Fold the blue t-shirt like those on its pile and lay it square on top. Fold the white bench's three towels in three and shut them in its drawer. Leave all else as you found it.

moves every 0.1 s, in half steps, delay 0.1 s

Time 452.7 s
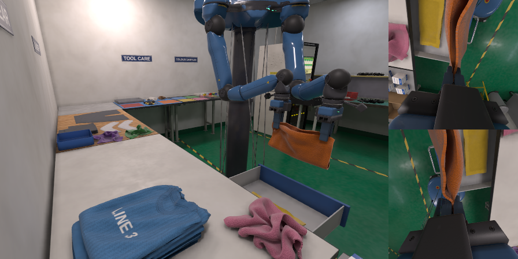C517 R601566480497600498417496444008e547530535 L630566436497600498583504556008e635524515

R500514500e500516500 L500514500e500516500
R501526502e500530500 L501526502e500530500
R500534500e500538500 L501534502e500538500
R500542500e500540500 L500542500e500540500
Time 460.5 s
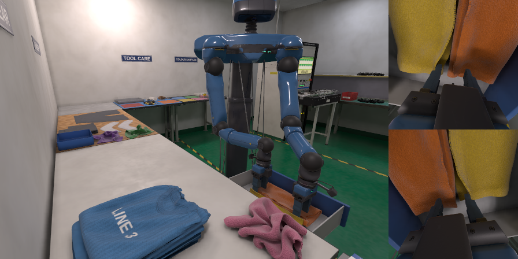C517 R582642467495600496417494445055e540583535 L611642423494600496583507555055e628569503

R501458502 L501458502
R503454501 L501454502502500499505
R503448501 L503448501
R503448503 L503448501
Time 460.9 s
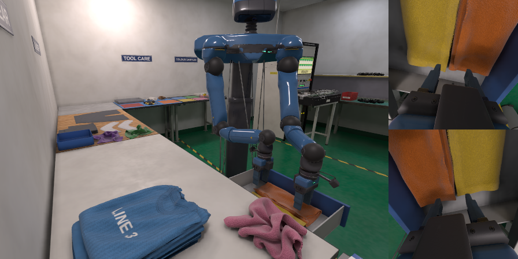C517 R582632467494600496417493445058e541583535 L612632423495600496583507555060e628569504

R503468503 L503468503
R500490500500500500503 L501490502
hold
hold
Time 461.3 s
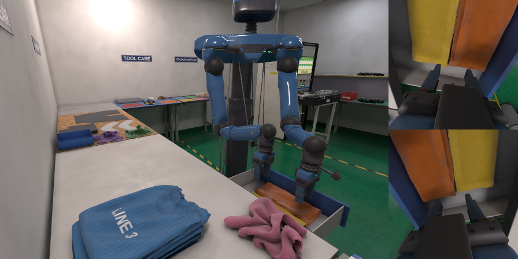C517 R583626468494600496417493445058e542583534 L612626424495600496583507555060e629570505

hold
hold
hold
hold
R487476499493494499500 L497470497
